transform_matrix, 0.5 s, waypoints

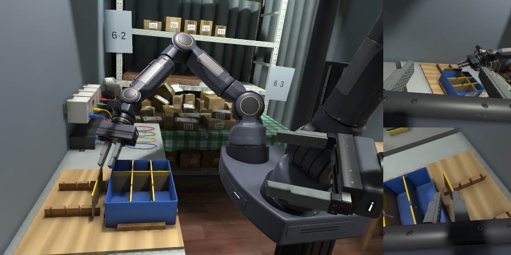R 555 -11 930, 29 72 -63, 93 -37 1, 18. L 279 372 1121, 82 -56 -7, -52 -80 31, 110. Base. Camera 499 681 1276, -24 -92 -32, -97 22 9
right matrix: 0.232 0.928 0.293 0.555 0.588 -0.373 0.717 -0.011 0.775 0.006 -0.632 0.930; gripper: 0.018
left matrix: 0.235 -0.519 0.822 0.279 0.219 -0.796 -0.565 0.372 0.947 0.313 -0.074 1.121; gripper: 0.110
base: 0.000 0.000 0.000

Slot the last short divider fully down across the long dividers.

right matrix: 0.043 0.998 0.049 0.576 0.630 -0.065 0.774 -0.005 0.776 -0.003 -0.631 0.919
left matrix: 0.235 -0.519 0.822 0.280 0.218 -0.796 -0.565 0.373 0.947 0.312 -0.073 1.122
